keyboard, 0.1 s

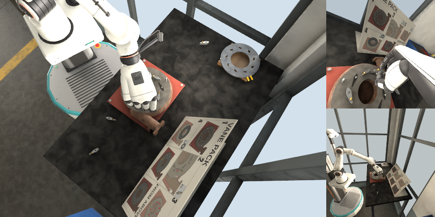R -57 802 300, 2 100 -6, 30 -7 -95, 0, tips 24 50 154, 26 80 156, 9 63 94, -14 59 84, -31 58 76. Base. Camera 881, 0 95 32, 100 0 0

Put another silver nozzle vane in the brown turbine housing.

> f5 s1 l1 little -1 0 1
